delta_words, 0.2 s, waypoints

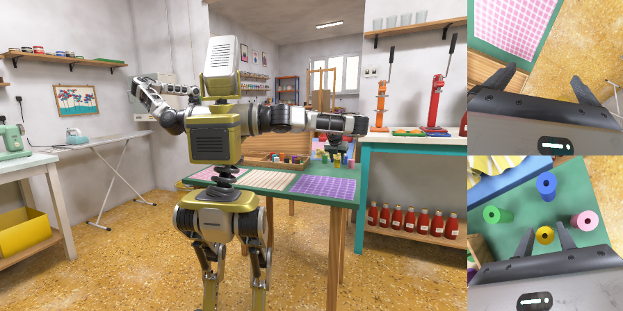R 555 364 1270, 26 91 33, 79 0 -62, 44. L -222 156 1369, 0 100 0, -97 0 25, 110. Base. Camera 399, -1 23 97, 100 5 0

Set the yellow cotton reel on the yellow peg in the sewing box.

R down 2 B500500500
